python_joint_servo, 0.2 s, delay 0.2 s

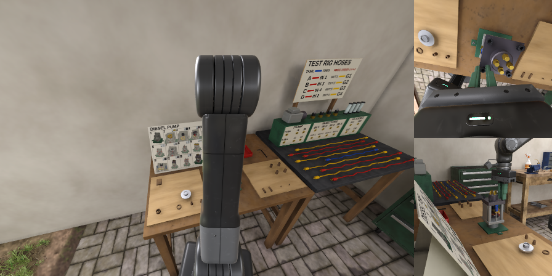R joints -7 22 103 0 55 -32, 450 -20 165, 0 0 -100, 62 -78 0, 12. Torso joints 458. Base. Camera -80 11 700, 83 11 -55, 13 -99 0
arm.servo_j([-0.114, 0.386, 1.793, 0.003, 0.958, -0.558])
arm.gripper.move(0.012)
torso.move(0.458)
base.move(0.000, 0.000, 0.000)

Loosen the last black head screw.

arm.servo_j([-0.118, 0.384, 1.795, -0.002, 0.960, -1.442])
arm.gripper.move(0.000)
